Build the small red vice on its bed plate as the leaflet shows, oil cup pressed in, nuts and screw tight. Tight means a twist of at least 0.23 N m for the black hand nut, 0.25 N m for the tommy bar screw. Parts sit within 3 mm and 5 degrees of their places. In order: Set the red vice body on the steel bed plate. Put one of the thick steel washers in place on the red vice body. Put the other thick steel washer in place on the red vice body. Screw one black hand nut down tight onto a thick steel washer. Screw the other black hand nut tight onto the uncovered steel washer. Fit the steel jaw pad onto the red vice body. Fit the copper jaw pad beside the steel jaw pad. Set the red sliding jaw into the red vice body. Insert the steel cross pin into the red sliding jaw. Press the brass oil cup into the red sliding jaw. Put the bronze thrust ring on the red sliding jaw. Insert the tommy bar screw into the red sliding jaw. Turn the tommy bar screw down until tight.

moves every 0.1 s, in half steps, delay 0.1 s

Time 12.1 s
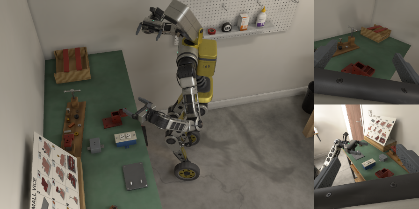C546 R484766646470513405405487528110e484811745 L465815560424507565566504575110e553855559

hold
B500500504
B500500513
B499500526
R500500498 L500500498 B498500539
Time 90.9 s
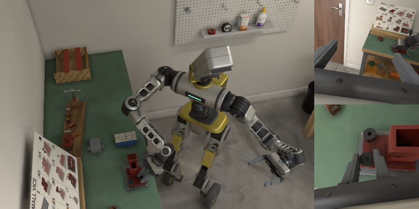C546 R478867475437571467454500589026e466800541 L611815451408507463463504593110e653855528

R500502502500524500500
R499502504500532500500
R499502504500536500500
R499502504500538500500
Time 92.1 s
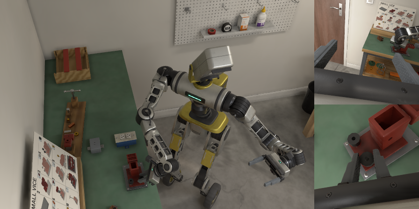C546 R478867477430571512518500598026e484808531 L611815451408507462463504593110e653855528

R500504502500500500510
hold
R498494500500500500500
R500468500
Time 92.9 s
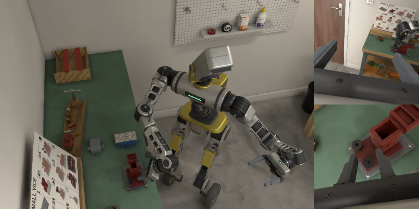C546 R478856477434574512518500598036e480798533 L611815451408507463463504593110e653855528

R502484498493504466500
R502496498493502466500
R504504499493502466500
R504510499493504466500
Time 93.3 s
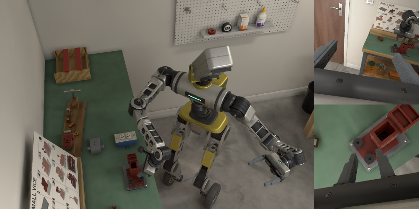C546 R479853477454588509521501598036e472797537 L611815451408507463463504593110e653855528

R504514499493504466500
R504518501493502466500
R504526501493502466500
R502538498493504466500
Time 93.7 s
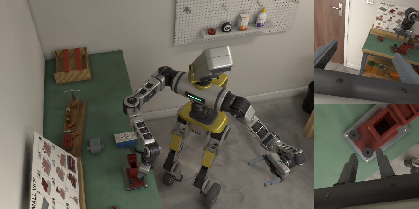C546 R480855477476597505523500597036e467799541 L611815451408507463463504593110e653855528

R502550498492502468500
R502552500494502478500
R502548500496502487500
R502530498
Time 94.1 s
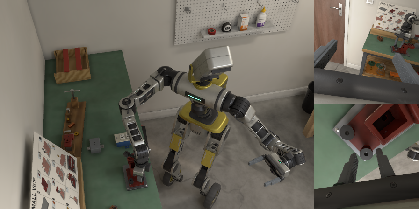C546 R480865477497600501525500597036e461807545 L611815451408507463463504593110e653855528

hold
hold
hold
hold
R500498500
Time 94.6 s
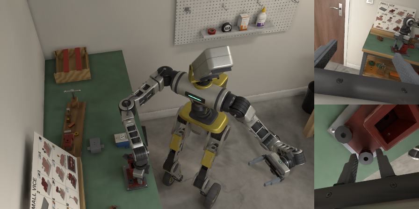C546 R480869476500600500525500597036e461809546 L611815451408507463463504593110e653855528

R500498500500486500500
R500500500500464500500
R500500500500438500500
R500500500500412500500
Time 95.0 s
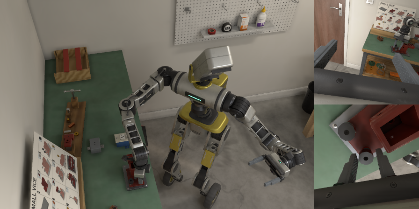C546 R480869476500600500499500600036e461809546 L611815451408507463463504593110e653855528

R500500500500420500500
R500500500500460500500
R500500500500490500500
hold
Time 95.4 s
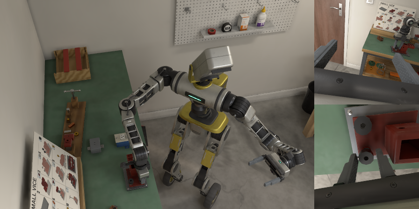C546 R480869476500600500463500593036e461809546 L611815451408507463463504593110e653855528

hold
R506500501500500500495
R511500506
R516500513
R511500515
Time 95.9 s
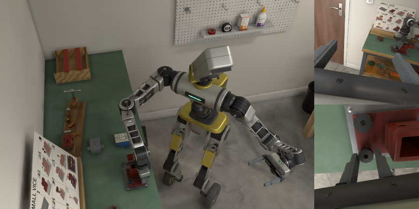C546 R482869477500600500463500593031e461809546 L611815451408507463463504593110e653855528

R482500500
R450500486
R455500479
R489500484
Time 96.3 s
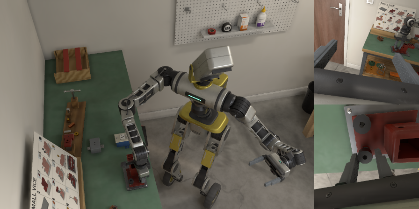C546 R478869476500600500463500593032e461809546 L611815451408507462463504593110e653855528

R533500498
R556500515
R540500522
R509500518 L502500500
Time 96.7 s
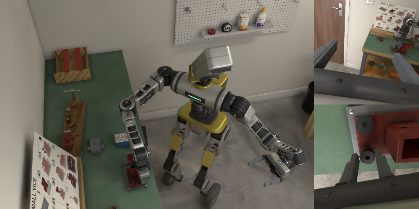C546 R482869477500600500463499593032e462809545 L611815451408507463463504593110e653855528

R465502503 L500500500
R444502485
R453500478
R489500484
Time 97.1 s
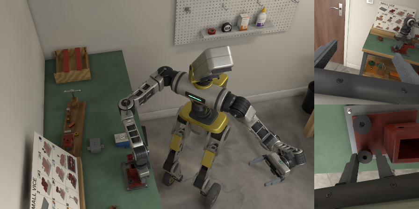C546 R478869476500600500463500593032e461809546 L611816451408507462463504593110e653855528

R531500498
R556500515
R542500523
R508500520
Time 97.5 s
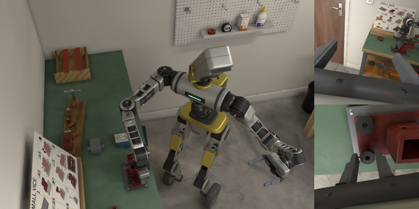C546 R484869477500600500463500593031e461809546 L611815451408507463463504593110e653855528

R465502503
R444502483
R453502478
R489500484
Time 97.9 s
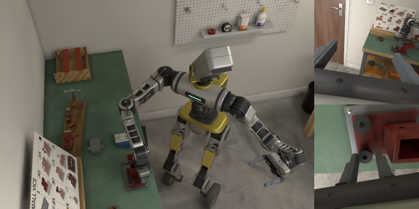C546 R477869476500600500463500593032e461809546 L611816451408507462463504593110e653855528

R533500498
R556500515
R542500523
R508500520
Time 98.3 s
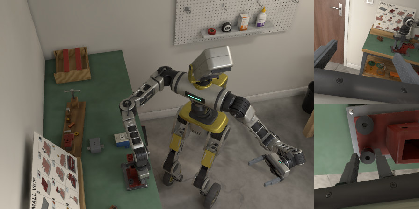C546 R482869477500600500463500593032e462809545 L611815451408507463463504593110e653855528

R465500503
R444500483
R453500478
R489500484
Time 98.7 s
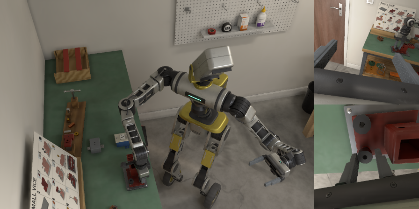C546 R479869476500600500463500593032e461809546 L612816451408507462463504593110e653855528

R533500498
R556500515
R542500523
R508500520
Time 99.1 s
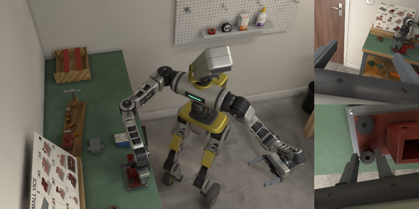C546 R484869477500600500463500593031e461809546 L611815451408507463463504593110e653855528

R465502503
R442502482
R453502478
R489502484
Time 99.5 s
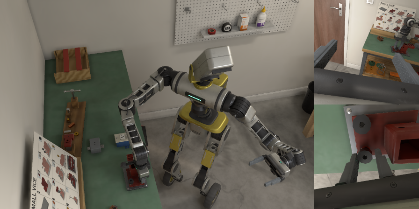C546 R479869476500600500463500593032e461809546 L612816451408507462463504593110e653855528

R533500498
R556500515
R542500523
R508500520
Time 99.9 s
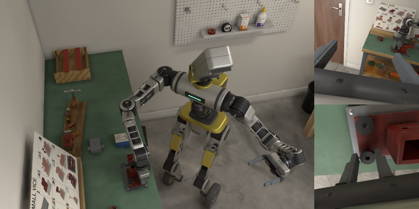C546 R484870477500600500463500593031e461809546 L611815451408507463463504593110e653855528

R467500502
R444500483
R453500478
R489500484
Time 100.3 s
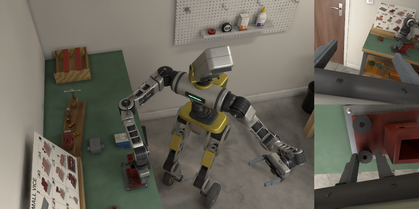C546 R479869476500600500463500593032e461809546 L612816451408507462463504593110e653855528

R533500498
R556500515
R542500523
R508500520
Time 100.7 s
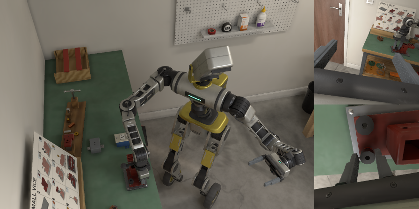C546 R484870477500600500463500593031e461809546 L611815451408507463463504593110e653855528

R465500501
R444500483
R453500478
R489500484
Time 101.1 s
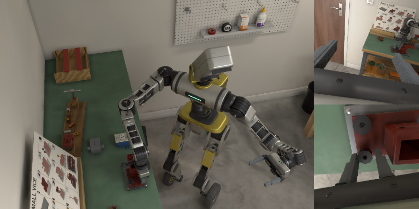C546 R479870476500600500463500593032e461809546 L612816451408507462463504593110e653855528

R533500498
R556500515
R542500523
R508500520
